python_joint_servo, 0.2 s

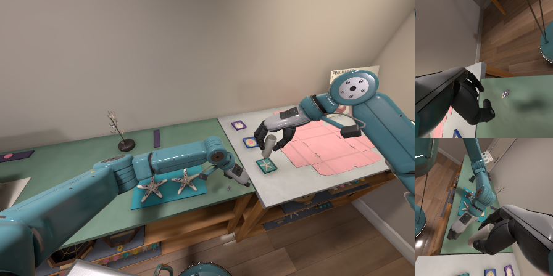R joints 71 36 -44 101 91 -89 -29, 478 -123 250, 0 0 -100, 9 100 0, 21, tips 15 27 124, 21 64 125, 4 62 125. L joints 61 15 -73 89 62 -61 -48, 466 -48 40, 34 3 -94, 28 95 13, 12, tips 17 -28 107, 18 -66 108, 6 -43 74. Torso joints 291. Base. Head 10 44. Camera 155 14 569, 71 13 -70, 18 -98 0
right.servo_j([1.233, 0.623, -0.768, 1.758, 1.581, -1.551, -0.499])
right.gripper.move(0.021)
right.move_thumb(0.015, 0.027, 0.124)
right.move_index(0.021, 0.064, 0.125)
right.move_middle(0.004, 0.062, 0.125)
left.servo_j([1.064, 0.256, -1.274, 1.554, 1.076, -1.064, -0.838])
left.gripper.move(0.012)
left.move_thumb(0.017, -0.028, 0.107)
left.move_index(0.018, -0.066, 0.108)
left.move_middle(0.006, -0.043, 0.074)
torso.move(0.291)
base.move(0.000, 0.000, 0.000)
head.move(0.176, 0.769)

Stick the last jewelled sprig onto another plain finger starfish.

right.gripper.move(0.006)
right.move_thumb(0.016, 0.035, 0.123)
right.move_index(0.021, 0.057, 0.124)
right.move_middle(0.005, 0.061, 0.124)
left.servo_j([1.098, 0.205, -1.228, 1.335, 1.405, -1.196, -1.076])
left.move_index(0.018, -0.067, 0.108)
